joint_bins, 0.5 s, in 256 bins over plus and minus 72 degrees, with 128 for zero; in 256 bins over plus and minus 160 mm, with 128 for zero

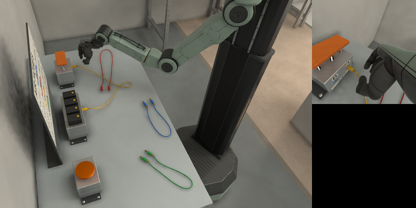R joints 59 32 79 -12 -72 51, 448 -632 82, 35 -5 -94, -23 -97 -3, 13, tips 22 34 128, 23 79 131, 8 53 89, -14 48 79. Torso joints 670. Base. Camera 995 446 1013, -50 -46 -74, -72 69 5

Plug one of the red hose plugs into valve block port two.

138 125 132 168 124 68 28 128 128 128 128 128 128 128 128 128 128 128 128 128 128 128 128
